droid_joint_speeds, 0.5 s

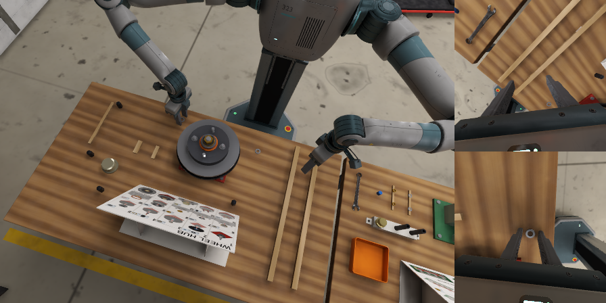R joints 87 69 -121 129 -115 65 -13, 401 -369 14, 0 0 -100, -98 18 0, 39. L joints 87 45 -90 122 87 -90 131, 506 198 179, 0 0 -100, 80 -60 0, 80. Torso joints 802. Base. Camera 932 -59 1044, -39 -6 -92, -29 95 6

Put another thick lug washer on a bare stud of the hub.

[0.00, 0.00, 0.00, 0.00, 0.00, 0.00, 0.00, 1.00, 0.00, 0.00, 0.00, 0.00, 0.00, 0.00, 0.00, 0.38, 0.000, 0.000, 0.000, 0.000]
